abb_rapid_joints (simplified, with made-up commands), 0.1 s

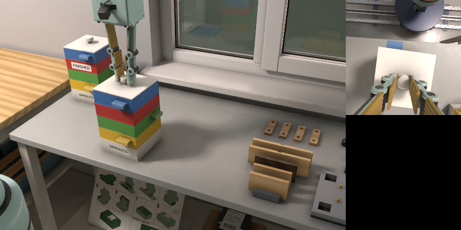R joints 13 13 129 0 39 -9, 532 -118 251, 0 0 -100, 6 100 0, 28. Torso joints 37. Base. Camera -321 -714 739, 76 39 -52, 44 -90 -3
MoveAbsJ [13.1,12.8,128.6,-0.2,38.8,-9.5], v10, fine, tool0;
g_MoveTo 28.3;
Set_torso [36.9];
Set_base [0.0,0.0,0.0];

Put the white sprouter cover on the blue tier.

MoveAbsJ [13.2,12.9,128.8,-0.2,38.4,-9.6], v30, fine, tool0;
g_MoveTo 21.8;
Set_base [0.1,0.0,0.0];
